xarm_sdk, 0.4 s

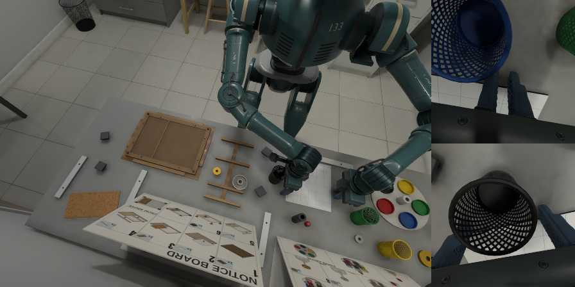R 485 74 15, 0 0 -100, -100 -1 0, 90. L 483 268 15, -1 0 -100, 100 1 -1, 14. Base. Camera 779 -126 775, -44 -11 -89, -27 96 1
right.set_servo_cartesian([484.7, 74.0, 15.5, 180.0, -0.1, -89.4])
right.set_gripper_position(695)
left.set_servo_cartesian([483.1, 268.3, 14.8, -179.6, 0.1, 90.5])
left.set_gripper_position(105)
base.move(0.0, 0.0, 0.0)

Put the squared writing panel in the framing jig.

right.set_servo_cartesian([483.7, 75.5, 10.3, 180.0, -0.1, -89.4])
left.set_servo_cartesian([481.8, 265.9, 11.2, -179.6, 0.1, 90.5])
base.move(-0.1, -0.1, 0.0)
